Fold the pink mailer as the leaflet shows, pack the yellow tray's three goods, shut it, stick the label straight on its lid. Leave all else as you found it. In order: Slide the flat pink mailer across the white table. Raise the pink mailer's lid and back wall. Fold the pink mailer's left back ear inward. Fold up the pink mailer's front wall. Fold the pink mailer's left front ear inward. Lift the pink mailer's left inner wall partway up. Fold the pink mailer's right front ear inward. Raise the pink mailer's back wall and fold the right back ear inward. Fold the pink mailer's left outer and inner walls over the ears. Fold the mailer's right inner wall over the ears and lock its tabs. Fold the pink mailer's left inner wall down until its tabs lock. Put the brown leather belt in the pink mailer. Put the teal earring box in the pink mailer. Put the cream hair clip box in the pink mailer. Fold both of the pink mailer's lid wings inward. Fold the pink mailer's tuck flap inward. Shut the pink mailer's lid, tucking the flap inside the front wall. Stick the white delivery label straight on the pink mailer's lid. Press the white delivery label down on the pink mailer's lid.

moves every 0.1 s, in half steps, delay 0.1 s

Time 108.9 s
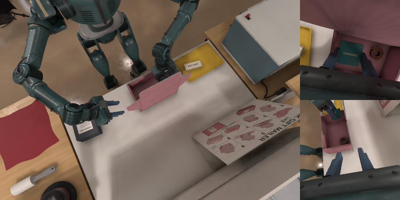C572 R462685304561574529546497411040e370657333 L513715343513597478412501452053e542658421

L486614489e484548487
L500592500e492540496
L503552503
L501528502
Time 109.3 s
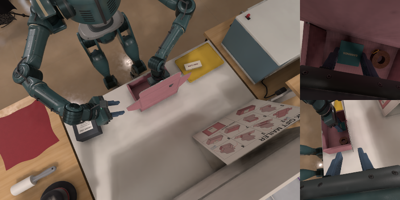C572 R462686304561574529546497411040e370657333 L511732341513597477412500452053e539666419

L503524500500500500514
L503516500500500500511
hold
hold
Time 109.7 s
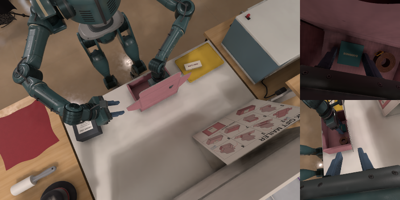C572 R462685304561574529546497411040e370657333 L511736342513597477412500452064e539668419

L500490500
L500440500
L501388502
L513372510500502500500e520440518
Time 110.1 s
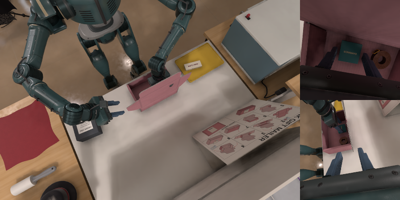C572 R462685304561574529546497411040e370657333 L511724342513596477412500452064e540663419

L530392524500504500500e527444533
L564436553500508500500e543464566
L593478579502512499540e553488604
L610500594502516499540e552502620
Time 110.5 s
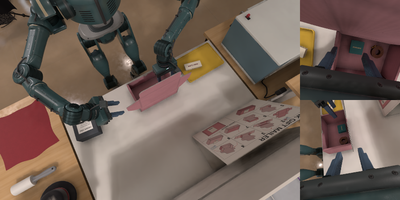C572 R462686304561574530546497411040e370658333 L523710352511596476410500457068e548655433

L613506594500516500540e541504626
L610526591500516500533e529506621
L611538585502516499500
L611550585502516499500
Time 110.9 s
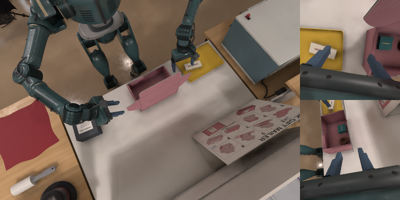C572 R462686304561574529546497411040e370658333 L549715373508597475405500469109e555656458

L602550577500516500500
L563534549
L524512519
L500500500502500499500
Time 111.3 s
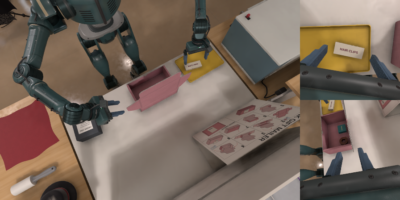C572 R462685304561574529546497411040e370658333 L560721382506596474403499475110e555658470

hold
hold
L498530504500502500500
L496558508
